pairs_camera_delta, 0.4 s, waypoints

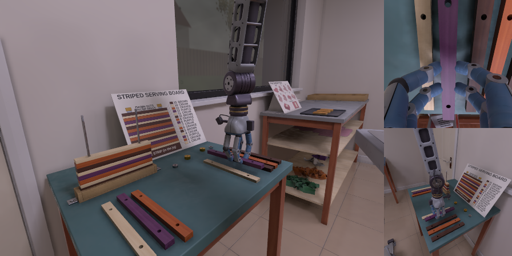R 159 102 650, 4 97 22, 70 -19 69, 16, tips 19 -15 146, 18 17 146, -18 16 146, -18 -16 145. Base. Camera 1132, -4 -97 -23

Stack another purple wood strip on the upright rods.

position x=-85 y=-73 z=-40 rotation rx=-1.2 ry=-23.3 rz=-5.4 grip=-15 thumb thumb_x=+0 thumb_y=+21 thumb_z=-11 index index_x=+0 index_y=-31 index_z=-16 middle middle_x=+0 middle_y=-31 middle_z=-16 ring ring_x=+0 ring_y=+29 ring_z=-15 | base forward=+0 left=+0 turn_left=+0.0
